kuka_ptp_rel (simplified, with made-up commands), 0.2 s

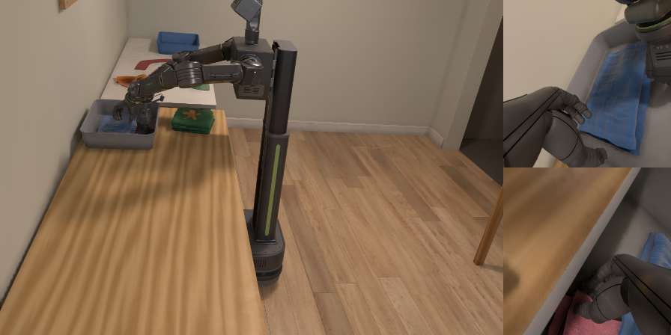R joints 71 15 -95 71 78 -71 -25, 516 -45 20, -6 -53 -85, 10 84 -53, 6, tips 12 28 105, 17 47 106, 4 46 105, -11 42 103, -23 43 92. L joints 99 39 -122 89 88 -25 15, 602 135 132, 3 -3 -100, -77 64 -4, 44, tips 13 -11 104, 18 -68 105, 3 -68 105, -11 -68 102, -24 -70 92. Torso joints 744. Base. Camera 335 2164 964, -14 -88 -46, -99 11 10

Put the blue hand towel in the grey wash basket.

R: PTP_REL {A1 -0.02, A2 0.22, A3 -0.05, A4 0.50, A5 -0.12, A6 0.00, A7 0.31}
R: GRIP(1.9)
R: SET_index({index_x 0.0, index_y -2.2, index_z -0.9})
R: SET_ring({ring_x -0.2, ring_y -1.0, ring_z 0.1})
R: SET_little({little_x -0.1, little_y -1.8, little_z 0.0})
L: PTP_REL {A1 0.34, A2 0.44, A3 -0.31, A4 1.15, A5 -1.40, A6 0.06, A7 1.52}
L: GRIP(44.7)
